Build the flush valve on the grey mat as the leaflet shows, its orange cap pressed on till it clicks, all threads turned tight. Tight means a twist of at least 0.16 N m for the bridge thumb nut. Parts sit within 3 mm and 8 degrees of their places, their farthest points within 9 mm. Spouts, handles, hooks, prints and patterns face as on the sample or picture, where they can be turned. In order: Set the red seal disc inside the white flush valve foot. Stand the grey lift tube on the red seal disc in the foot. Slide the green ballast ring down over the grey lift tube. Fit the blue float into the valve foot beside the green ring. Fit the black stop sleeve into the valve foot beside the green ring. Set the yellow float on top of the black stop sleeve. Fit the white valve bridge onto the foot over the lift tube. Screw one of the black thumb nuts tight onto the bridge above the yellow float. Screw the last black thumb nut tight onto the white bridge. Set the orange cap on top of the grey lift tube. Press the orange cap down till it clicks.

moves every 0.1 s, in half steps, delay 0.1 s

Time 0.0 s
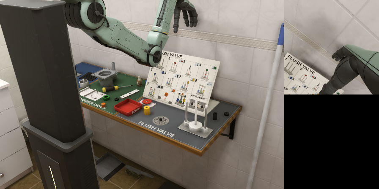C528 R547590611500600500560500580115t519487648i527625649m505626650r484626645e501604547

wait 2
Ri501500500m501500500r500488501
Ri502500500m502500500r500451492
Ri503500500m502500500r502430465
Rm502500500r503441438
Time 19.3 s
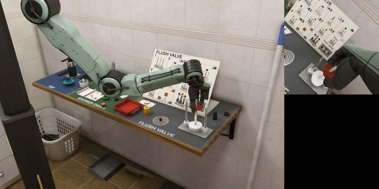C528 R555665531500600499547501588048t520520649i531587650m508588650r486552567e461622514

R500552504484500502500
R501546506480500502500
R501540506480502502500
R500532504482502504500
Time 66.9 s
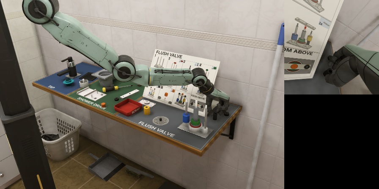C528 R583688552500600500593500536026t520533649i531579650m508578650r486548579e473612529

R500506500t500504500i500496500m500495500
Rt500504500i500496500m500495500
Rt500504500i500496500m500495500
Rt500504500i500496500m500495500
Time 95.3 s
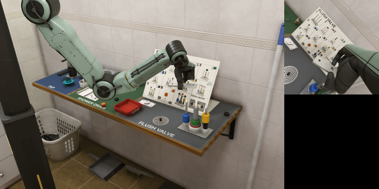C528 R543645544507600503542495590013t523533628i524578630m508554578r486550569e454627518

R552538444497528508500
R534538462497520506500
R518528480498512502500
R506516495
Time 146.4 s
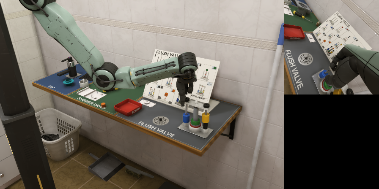C528 R538655532501600500513500599018t519530648i520581650m508552589r487549580e456613514

R528500515i500501500
R533498509
R524500503
Ri499497500
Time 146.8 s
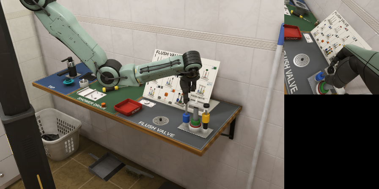C528 R543655536500600500512500599020t519530648i520586650m507552589r487549580e460611515

R504500498i499496500
hold
Ri500495499
hold
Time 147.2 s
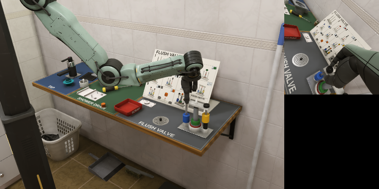C528 R544655536500600500512500599020t519530648i519585651m507552589r487549580e461610515

R506500495i500494499
R521500488
R528500479i500494499
R521502474i500493499
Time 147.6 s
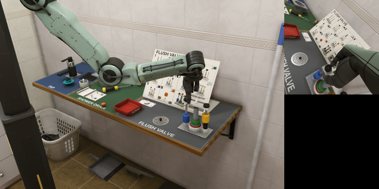C528 R547655535500600500512500599020t519530648i519585650m508552589r487549580e463609515

R507500471
R491500473i500495499
R476500480
R465500492
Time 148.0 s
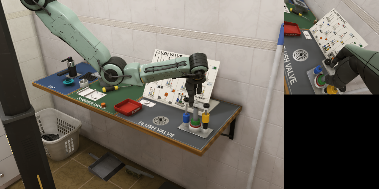C528 R547656529500600500513500599017t519530648i520579650m508552589r487549580e465607512

R460500504i499501500
R461500516i499504501
R470500523i499505501
R487500528i498506501
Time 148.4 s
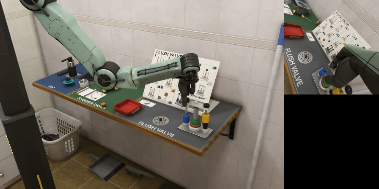C528 R539655530501600500513500599016t519530648i521577649m507552589r487549580e458612513

R503502526i499505500
R516500520
R528500513
R537500506i499502501
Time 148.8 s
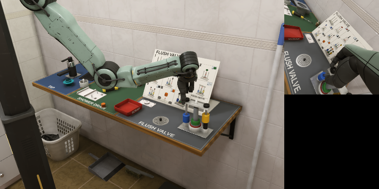C528 R540656535500600500512500599018t519530648i520582649m507552589r487549580e457613515

R542500494
R536502482
R526502477i500497500
R511500487
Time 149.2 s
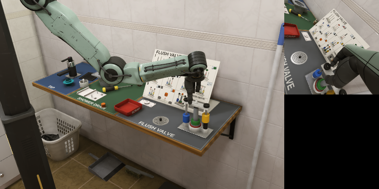C528 R548656534500600500512500599020t519530648i520585651m507552589r487549580e464607514

hold
hold
hold
hold
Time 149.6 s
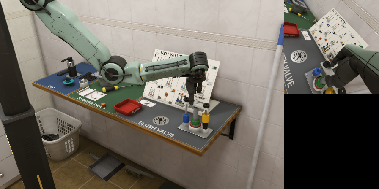C528 R549656533500600500513500599019t519530648i520583651m508552589r487549580e465606514

hold
R502500500
hold
hold
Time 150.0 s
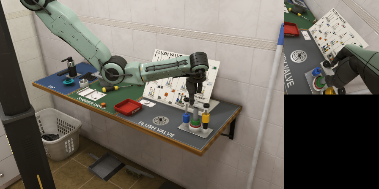C528 R549656533500600500513500599019t519530648i520583651m508552589r487549580e466606514

hold
R498500496
R495500492
R493500491
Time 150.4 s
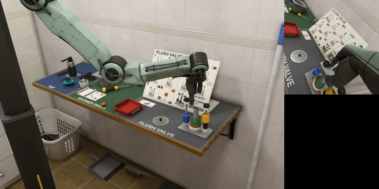C528 R549656532500600500513500599019t519530648i520583651m507552589r487549580e465606513

R493500491i500499499
R493502489
R491502489
R489500491i500497499
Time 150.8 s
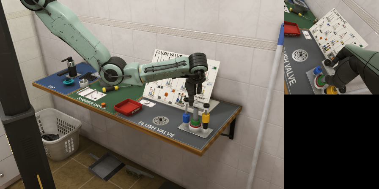C528 R548656530501600500513500599019t519530648i520584650m507552589r487549580e464607513

R485500494
R483502496i500498500
R484502498
R482502500
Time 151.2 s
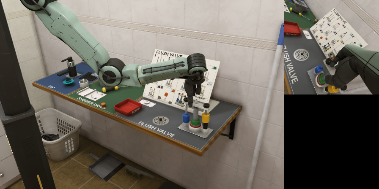C528 R547656528501600500514500599019t519530648i520583650m507552589r487549580e463608512

R478502504
R496498500500500500500
hold
Ri500502501
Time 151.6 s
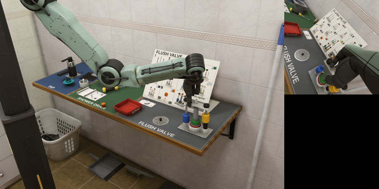C528 R546655528502600500515500599017t519530648i520581650m508552589r487549580e462609512

hold
Ri499503500
Ri499503500
Ri499503500
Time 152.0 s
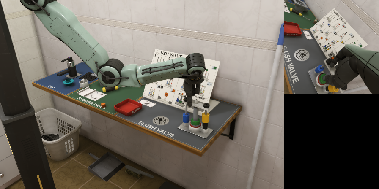C528 R546655528501600500514500599017t519530648i520581650m507552589r487549580e462609512

R500496504t500497500i499507500
R503488506500498502500i499508501
R498488522500496502500
R491496547i499506501
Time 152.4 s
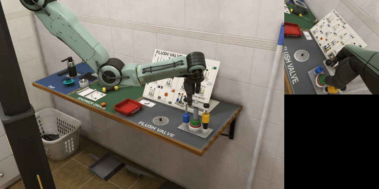C528 R546653529501600500513500599023t519527648i520586650m507552589r487549580e463608512

R490500553i500499500
R492498541
R494500521i500497499
R499500506
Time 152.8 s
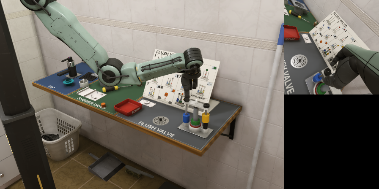C528 R544653539500600500512500599024t519527648i520588650m507552589r487549580e461610516

hold
hold
Rt501499500i500501500
R500506500t500502500i500497500
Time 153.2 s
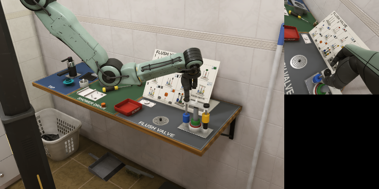C528 R544653539500600500512500599023t519527648i520586650m507552589r487549580e461610516

R502514498t500504500i500496500
R502516498
R502512500t500503500i500496500
R500508500t500503500i500496500
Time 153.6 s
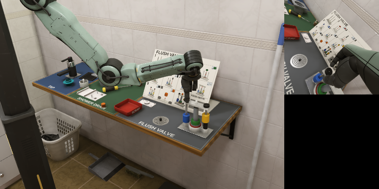C528 R544656538500600500512500599018t519530648i520583650m508552589r487549580e461610516

R498506500i500496500
Rt500503500i500496500
R500500500t500503500i500496500
Rt500503500i501496500
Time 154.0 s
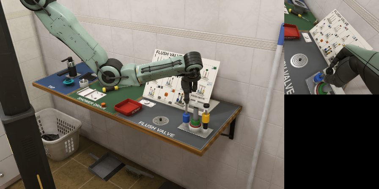C528 R544657539500600500512500599013t520533648i520579650m508552589r487549580e461610516

Rt500498500i501495500
Rt500498500i500498500
R500500500500502500500t501508498i501492497m500500499r500500499
R500500500500512502500t501519495i502483494m501500496r500500496
R500500500500522500500t502526492i504476491
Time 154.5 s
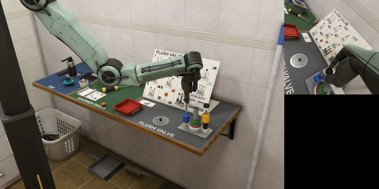C528 R544657539500600500513500599012t520533648i521576650m507552589r487549579e461610516

R498500500500528500500t502524493i504478492m500500496r500500496
R498498500500534500500m500500496r500500497
R500500500500536500500m500500496r500500497
R500500500500536500500t506523493m500500496r500500497
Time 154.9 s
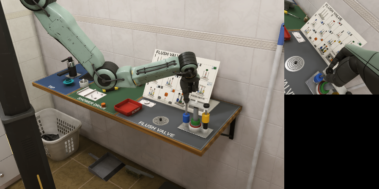C528 R544657539500600500534500594008t517536648i522574649m508553584r487549574e455614517

R500498500498536498500t508523493m500500496r500501497
R502500500498536498500t509523493m500500496r500501497
R502500500500538500500
R500498498500538500500t510523492m500501497r499501497
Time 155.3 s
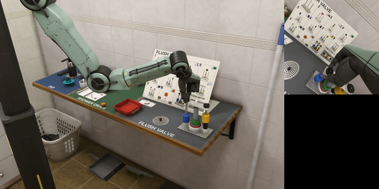C528 R544657539500600500558500581008t515536648i523574649m508553579r487550571e448619519

R500500500500536498500
R500500500500536498500t511523492r499501498
R500498498500534500500
R500498498500530500500t512524493r500501500
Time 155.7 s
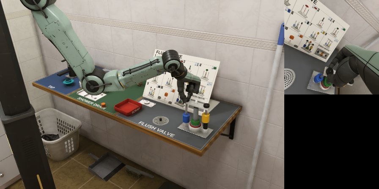C528 R544657539500600500579500562009t514536647i523574649m508554576r486551568e441622520

R500498500498524500500
R500498500498518500500t513524493i501480493
R500498498500510500500t514524493
Rt515525492
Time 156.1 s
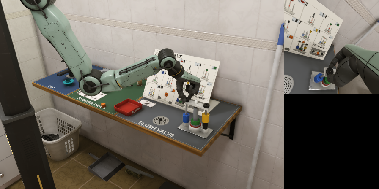C528 R544657539500600500588500547009t514536648i523573649m508554576r486552568e438623522

hold
hold
Rt509513497i501490497
Rt499500500i500499500
Rt500499500i500501500
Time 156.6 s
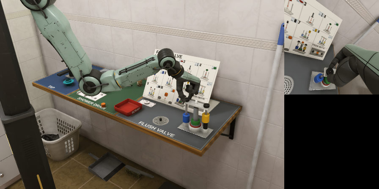C528 R544657539500600500589500546009t514535648i522574649m508554576r486552568e437623522

R500498498
Rt501499500i499501500
hold
Rt502495500i499505500m500500501r500500501
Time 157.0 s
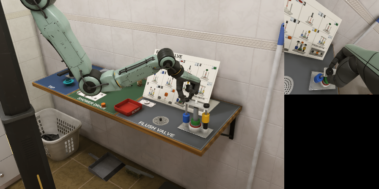C528 R544657539500600500589500546012t513533648i522576650m508554576r486552568e437623522

Rt504495500i499508499m500499506r500498505
Rt504496501i498508500m500499507r501497508
Rt504499500i499503500m500500507r501497508
R500492502t502497501i499503501m500500507r500499506
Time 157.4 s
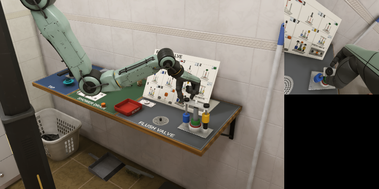C528 R545657538500600500589500545021t517528648i520584650m508552582r487549574e437623522

R500480502t502494500i500505500m500500506r500500504
R496460502t501493500i500506500m500499504
R493434507500502500500m500500502
R474428521500504500500r500500501
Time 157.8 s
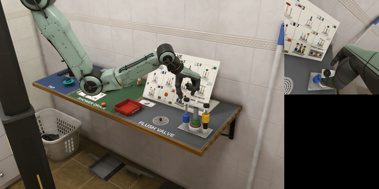C528 R544650539500600500589500545029t519523648i520590650m508552588r487549579e438623522

R448444542500506500500
R427464556500508500500
R418474563500508502500
R416480565500510502500m500500501
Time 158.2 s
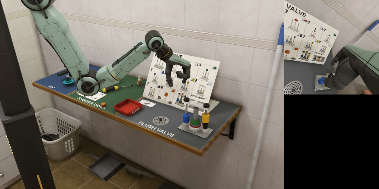C528 R532639548501600500592499540031t519521648i520591650m508552589r487548580e434625525

R416486565500510502500
R416488561500508502500
R416490559500508502500
R412494558500508502500
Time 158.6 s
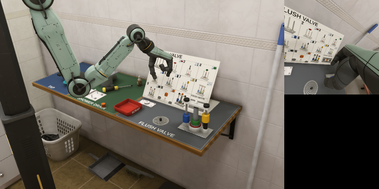C528 R513635562501600500594499533031t519521648i520591650m508552590r487548580e421628528

R409498556500508502500
R407502552500508502500
R407506548500508502500
R406510544500506502500
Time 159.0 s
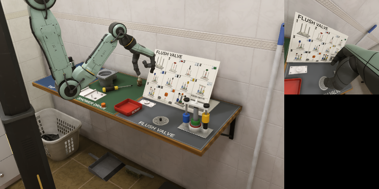C528 R493635574501600499596499527031t519521648i520591650m508552590r487548580e408630527

R408514540500506502500
R411518536502506502500
R413520531502504502500
R415520529500504502500
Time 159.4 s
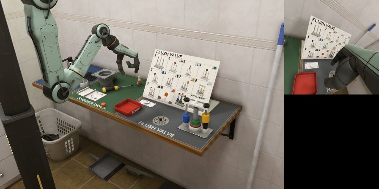C528 R473638583501600500598499522031t519521648i520591650m508552590r487548580e398630521

R418522527500504502500
R420524527500504502500
R421530529500504502500
R423540528500506502500
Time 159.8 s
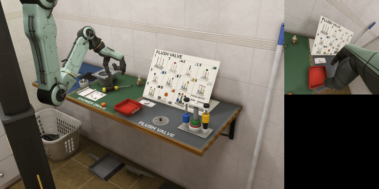C528 R454643589501600500598499518031t519521648i520591650m508552590r487548580e395630512

R426556526500506504500
R432570525500504504500
R442584522500506502500
R458594519500506502500
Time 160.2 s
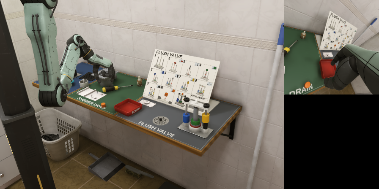C528 R438656595501600500599499514031t519521648i520591650m508552590r487548580e398629507

R469596515500504502500
R479592510500504502500
R485574508500504502500
R490548505
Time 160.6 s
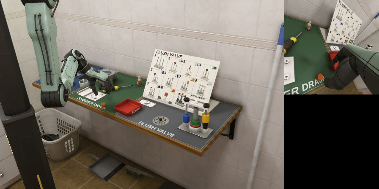C528 R432677597501600499600499509031t519521648i520591650m508552590r487548580e400629505

R494526503502502502500
R498510500
hold
hold
